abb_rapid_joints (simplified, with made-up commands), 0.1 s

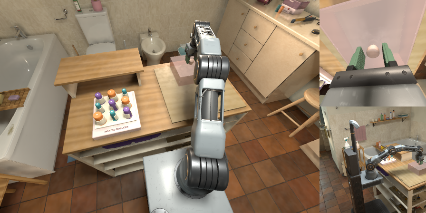R joints 18 53 47 2 74 -21, 659 -184 117, 10 1 -99, 4 -100 -1, 46. Torso joints 443. Base. Camera 10 152 620, 56 -12 -82, -20 -98 0
MoveAbsJ [17.8,52.8,47.3,2.5,74.4,-20.5], v10, fine, tool0;
g_MoveTo 45.9;
Set_torso [442.9];
Set_base [0.0,0.0,0.0];

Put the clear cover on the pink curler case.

MoveAbsJ [17.8,53.1,48.6,2.5,72.9,-20.5], v80, fine, tool0;
Set_base [0.1,0.0,0.0];
